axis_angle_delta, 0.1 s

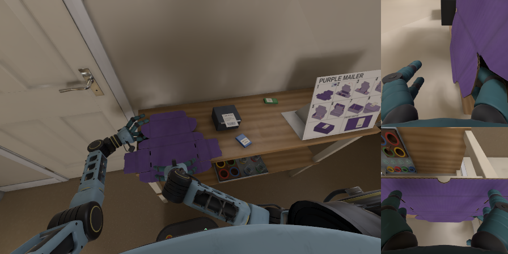R 368 1 826, 57 0 -82, -1 100 0, 112, tips 18 -81 121, 19 82 121, -19 82 121, -19 -82 121. L 590 109 869, 46 -89 -3, 0 4 -100, 84, tips 19 50 131, 19 -50 131, -19 -50 131, -19 50 131. Base. Head -12 53. Camera 126 -14 1423, 59 -12 -80, -20 -98 0

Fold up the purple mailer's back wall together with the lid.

right position: 2.2 -0.1 1.9; rotation: 0.01 -1.00 0.00 9.2; thumb: 0.0 1.2 0.8; index: 0.0 -1.2 0.8; middle: 0.0 -1.2 0.8; ring: 0.0 1.2 0.8
left position: 0.0 0.0 0.0; thumb: 0.0 0.0 -0.1; index: 0.0 0.0 0.0; middle: 0.0 0.0 0.0; ring: 0.0 0.0 0.0
base: 0.0 0.0 0.0
